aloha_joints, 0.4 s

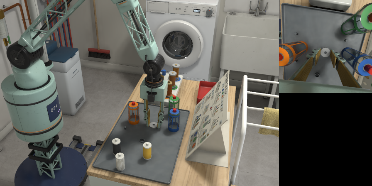R joints 1 43 114 0 23 -91, 736 -16 30, 1 0 -100, 100 -1 1, 45. Torso joints 148. Base. Camera 1035 -1215 1035, -25 79 -55, 96 29 -2
[0.024, 0.748, 1.982, 0.003, 0.407, -1.590, 0.25, 0.148, 0.000, 0.000, 0.000]

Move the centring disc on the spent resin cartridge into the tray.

[0.024, 0.748, 1.982, 0.004, 0.406, -1.590, 0.35, 0.148, 0.000, 0.000, 0.000]
